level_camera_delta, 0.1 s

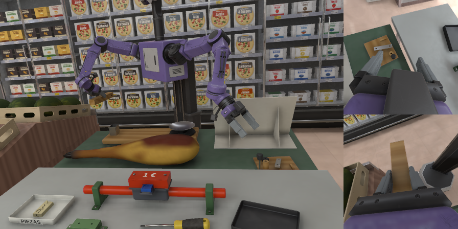R -531 385 1862, 28 64 71, 93 0 -37, 45. L 273 399 1015, 53 71 -47, -67 0 -75, 94. Base. Camera 1383, -3 29 96, 100 9 0

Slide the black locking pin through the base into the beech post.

R500499500500500500490 L501515500500500500500 B500500500
